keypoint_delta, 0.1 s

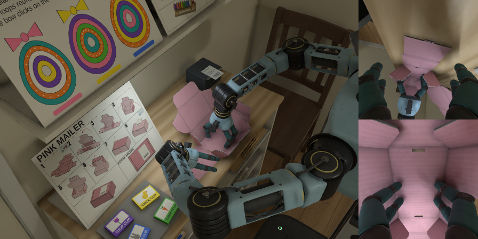R 151 1049 886, 0 100 0, 79 0 -62, 63, tips 18 -40 131, 19 39 131, -19 40 131, -19 -39 131. L 54 1009 755, 40 76 51, -88 15 46, 112, tips 18 76 125, 19 -75 126, -19 -75 126, -19 75 126. Base. Camera 1066, 0 73 68, 100 1 0

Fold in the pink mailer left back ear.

R501505500495500504502501498t500499500i500500501m500499500r500501500 L502509507506486514490518482t500507495i500492495m500492495r500508495 B500500500
